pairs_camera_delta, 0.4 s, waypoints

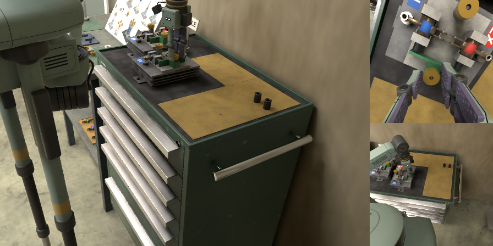R -32 -224 1119, -5 83 56, 55 -45 71, 31. Base. Camera 545, 5 -83 -56

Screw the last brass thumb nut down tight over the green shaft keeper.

position x=+0 y=+0 z=+0 rotation rx=-0.8 ry=+12.7 rz=+8.6 grip=-16 | base forward=+0 left=+0 turn_left=+0.0
